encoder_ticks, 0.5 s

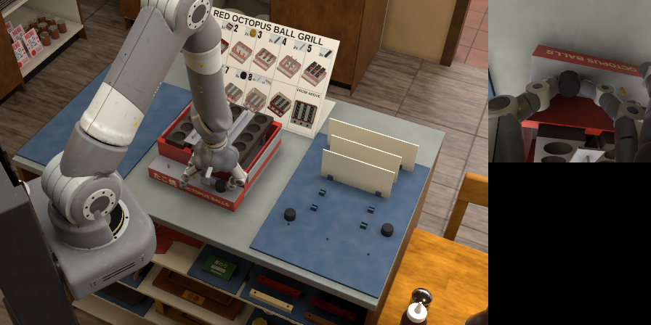R joints -7 36 12 133 -41 5 -74, 442 146 912, 11 10 -99, -62 79 1, 23, tips 0 -25 174, 30 95 176, 0 21 177, -30 95 176. Torso joints 885. Base. Camera -112 -831 2146, 38 58 -72, 84 -55 -1
1965,2459,2182,3564,1587,2110,1204,23,0,-25,174,30,95,176,0,21,177,-30,95,176,885,0,0,2048

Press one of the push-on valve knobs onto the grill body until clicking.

1983,2449,2202,3567,1586,2127,1195,9,0,-4,166,30,95,176,0,-11,161,-30,95,176,884,0,0,2048
